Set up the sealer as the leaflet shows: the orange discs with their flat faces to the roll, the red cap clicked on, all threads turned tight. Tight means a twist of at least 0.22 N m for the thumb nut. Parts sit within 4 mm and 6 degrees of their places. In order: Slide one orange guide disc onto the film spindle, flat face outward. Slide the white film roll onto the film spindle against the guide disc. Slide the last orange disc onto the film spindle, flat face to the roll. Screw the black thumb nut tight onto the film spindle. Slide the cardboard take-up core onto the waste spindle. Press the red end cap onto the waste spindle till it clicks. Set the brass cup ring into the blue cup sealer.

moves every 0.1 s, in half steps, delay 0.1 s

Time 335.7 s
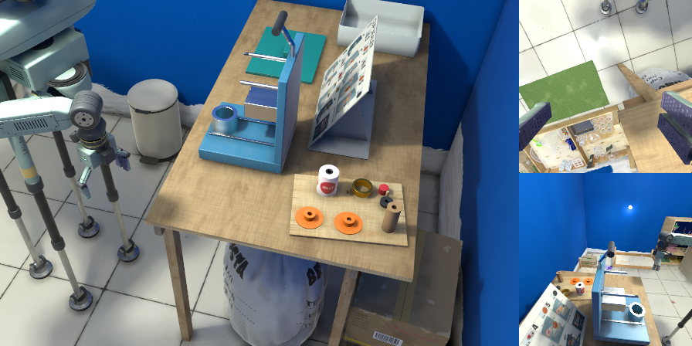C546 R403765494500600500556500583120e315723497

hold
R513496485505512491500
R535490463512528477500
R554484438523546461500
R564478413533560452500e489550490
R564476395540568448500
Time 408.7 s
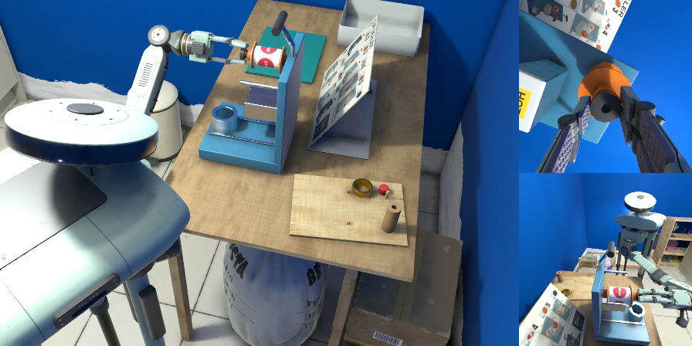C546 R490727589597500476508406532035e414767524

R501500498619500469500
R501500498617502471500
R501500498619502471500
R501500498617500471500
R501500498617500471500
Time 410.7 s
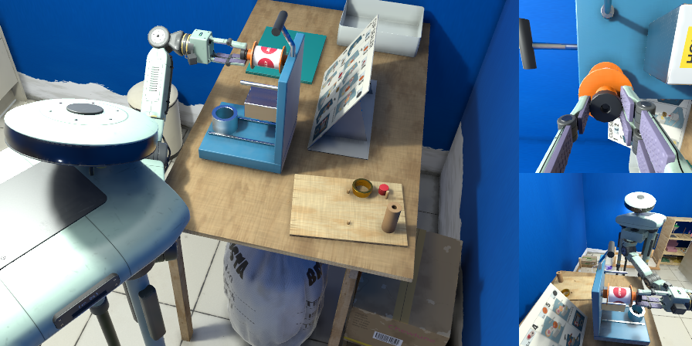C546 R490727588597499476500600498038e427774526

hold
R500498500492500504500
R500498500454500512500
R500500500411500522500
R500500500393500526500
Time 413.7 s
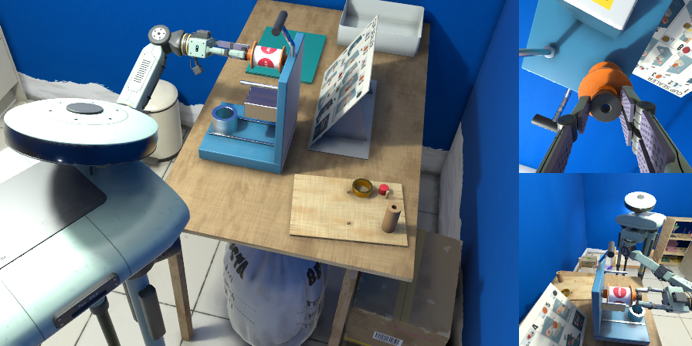C546 R490727588597500476522543588036e407760523

hold
R500500500509500499500
R500500500548500488504
R500500500592500477500
R500500500612500471500
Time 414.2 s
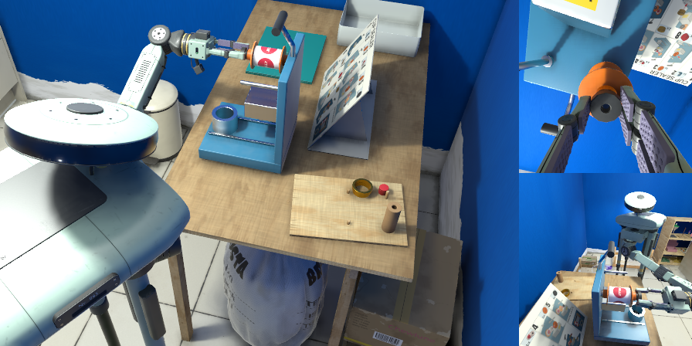C546 R490727588597500476524519595035e408761523

R500500500617500471500
R500500500619500469500
R500500500617500471500
R500500500617500471500
R500500500619500469500
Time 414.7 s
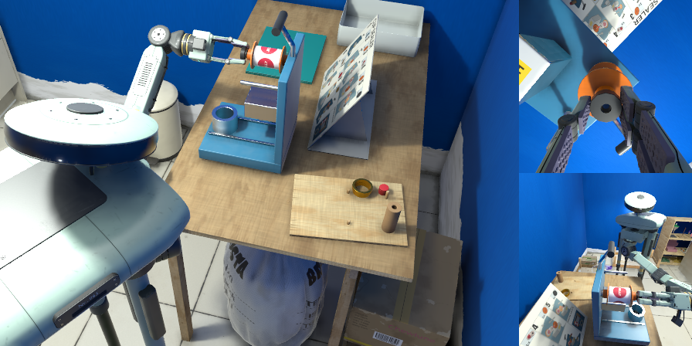C546 R490727588597500476515421560035e412766524

R500500500619500469500
R500500500617500471500
R500500500619500471500
R501500498619500471500
R501500498617500471500
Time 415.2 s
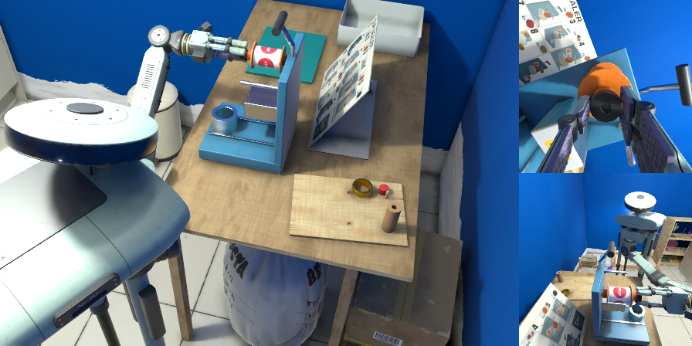C546 R490727589597500476489411456035e417770525

R501500498617500471500
R501500498617500471500
R501500498616500473500
R499500497619500471500
R501500498619500471500
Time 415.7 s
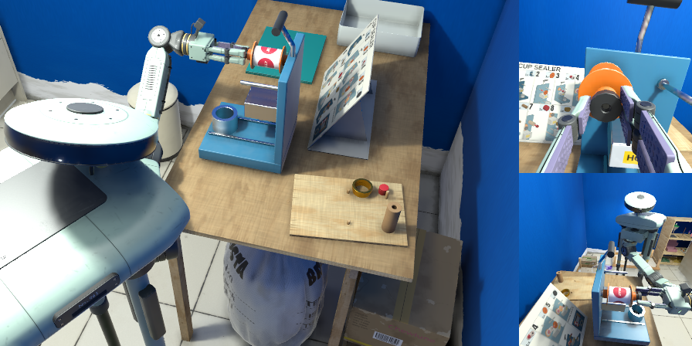C546 R490727589597500476476502403035e421772526

R501500498617500471500
R501500498617500471500
R501500498616500473500
R501502498617500471500
R500502500617500471500
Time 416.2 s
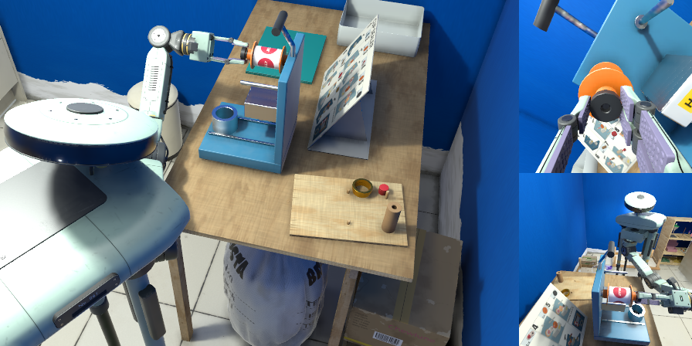C546 R490727588597500476490591459035e425774526

R500502500610500473500
R500502500569500482500
R500502500527500494500
hold
hold
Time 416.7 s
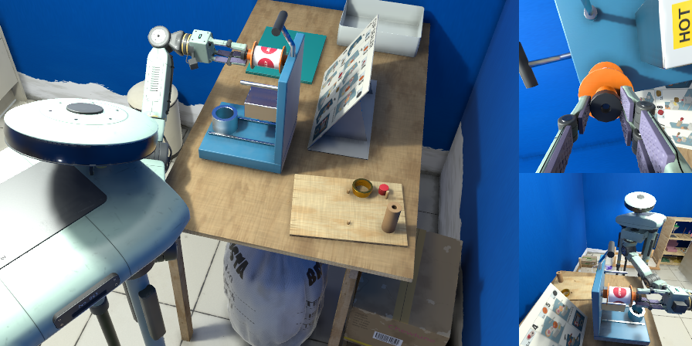C546 R490727588597500476506597522035e427774526

R500502500497500501510
R500502500497500501507
hold
R500498500500500500500
R500498500493500502500
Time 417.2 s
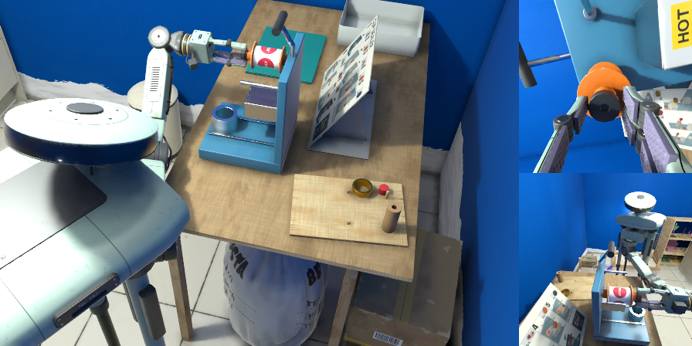C546 R490727588597500476505598521043e427775526

R500500500452500512500
R500500500408500523500e496500499
R498500499386500528500
R500500500383500529500
R500500500381500531500
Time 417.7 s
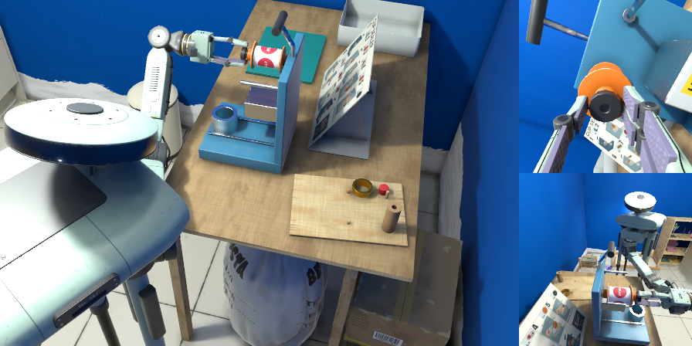C546 R490727588597500476489590457043e426774526

R500498500381500531500
R500500500381500529500
R500500500383500529500
R500500500383500529500
R500500500386500528500
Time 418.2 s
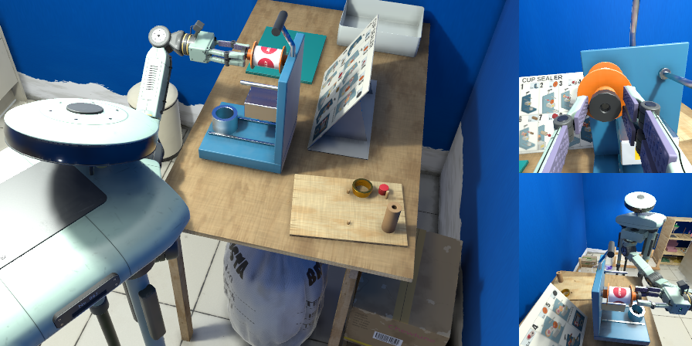C546 R490727588597500476476497403043e422773526

R500502500386500528500
R500500500383500529500
R498498499383500529500
R500500500383500529500
R500500500381500531500
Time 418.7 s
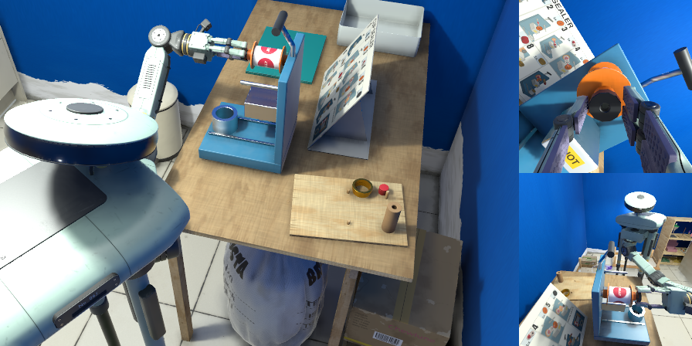C546 R490727588597500476487415449043e418770525

R500500500383500529500
R500500500385500530500
R500500500383500529500
R500500500383500529500
R497500501383500529500e487492494
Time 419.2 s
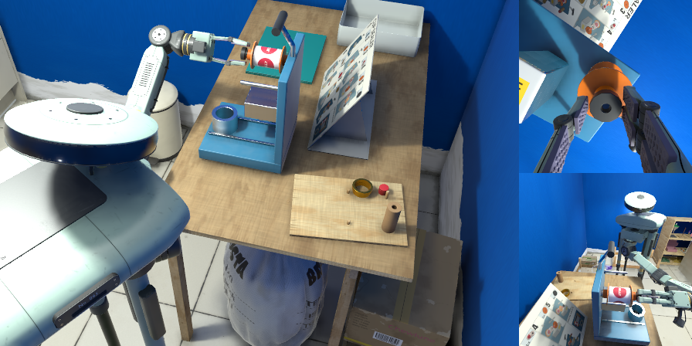C546 R490727588597500476516423562043e413767524

R500500500383500529500
R500500500385500530500
R500500500383500529500
R500500500390500527486
R500502500431500518500
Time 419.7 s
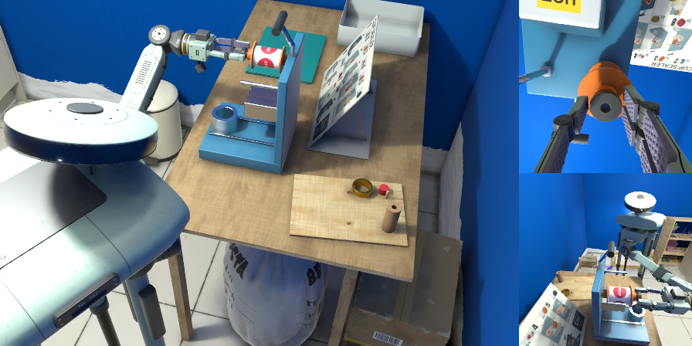C546 R490727588597500476524523594043e409763523

R500500500475500507500
R500498500
hold
hold
R500498500509500497500
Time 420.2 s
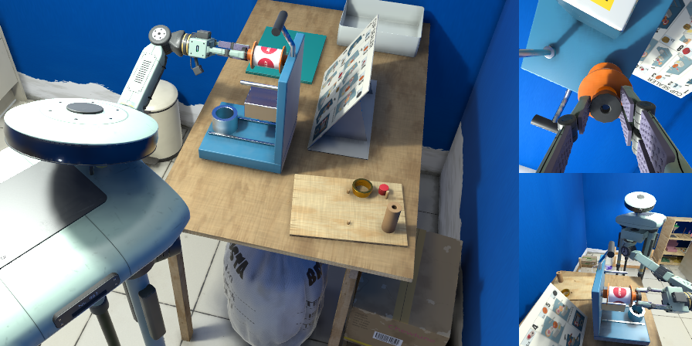C546 R490727588597500476522543587036e408761523

R500498500549500486500
R500498500592500477500
R500498500612500471500
R500498500617500469500
R500498500619500469500
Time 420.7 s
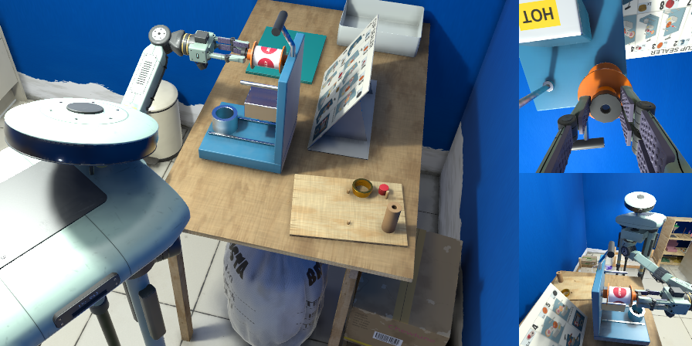C546 R490727588597501476524476594036e410764523

R501498498617500469500
R501498498617502469500
R501498498617502471500
R501498498615502470500
R501500498617502471500
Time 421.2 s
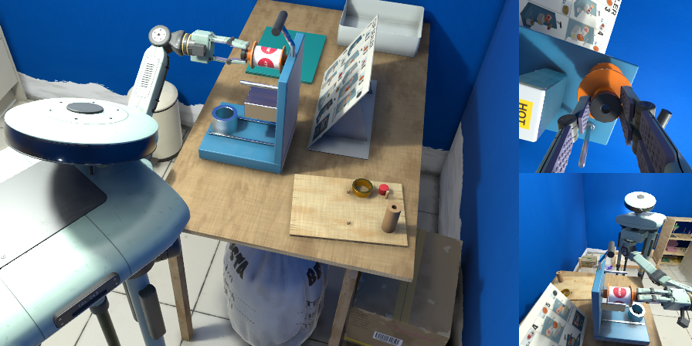C546 R491727589597500476505402519036e415768524

R499500497617500471500
R499500497617500471500
R499500497617502471500
R501500498619502471500
R501502498617500471500
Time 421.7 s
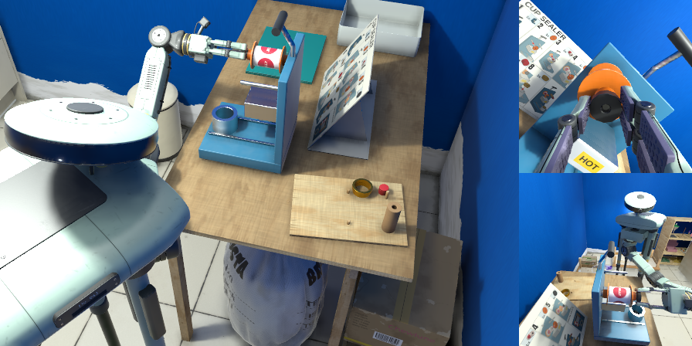C546 R491727589597500476481440423036e419771525

R501502498617500471500
R501502498619500471500
R501502498619500471500
R501502498619500471500
R500502500619500471500
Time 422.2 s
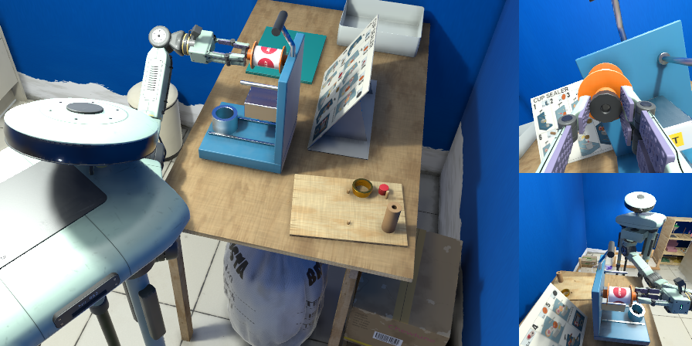C546 R491727588597499476479545413036e424773526

R500502500616500473500
R500502500614500472500
R500502500619500471500
R500502500610500473500
R500500500569500482500
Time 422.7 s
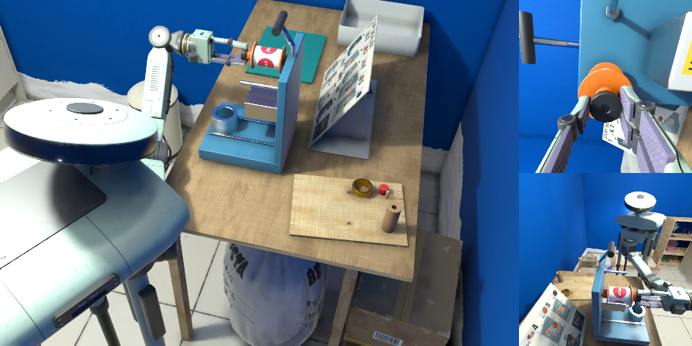C546 R491727588597500475501600501036e427774526

R500500500525500493500
hold
hold
R500500500500500500510
R500500500500500500507
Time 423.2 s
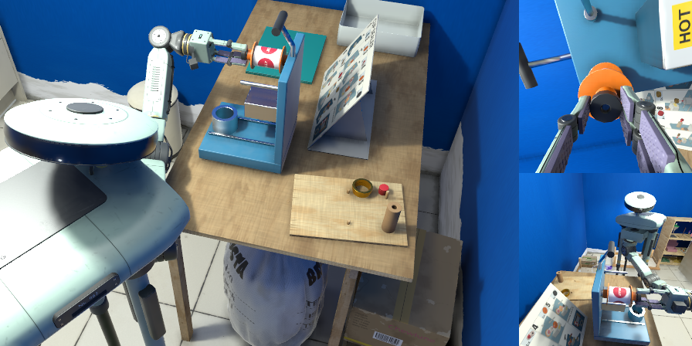C546 R491727588597500475506597522036e428774526

hold
hold
R500500500493500502500
R500500500454500512500
R500500500415500521500
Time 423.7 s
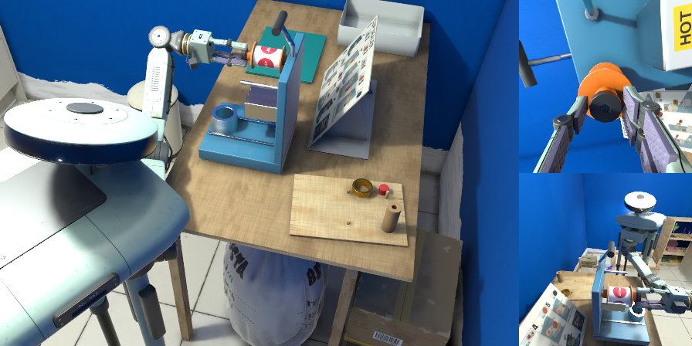C546 R491727588597500475504599516043e428774526

R500500500396500527500
R499500502395500527500
R500500500393500526500e496502499
R500500500392500528500
R500500500392500528500
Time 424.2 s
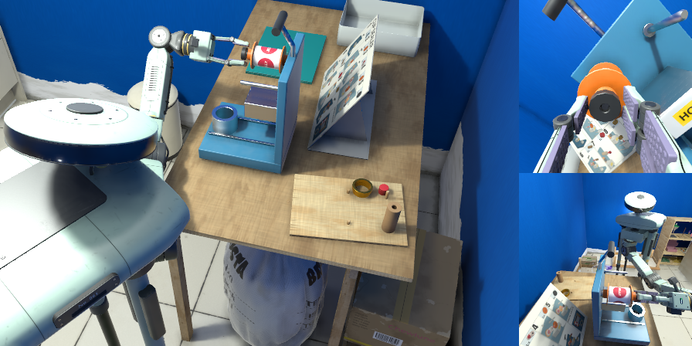C546 R491727588597500475482568429043e425774526

R498498499392498528500
R500500500395500527500
R500500500395500527500
R500500500393500526500
R500500500393500526500
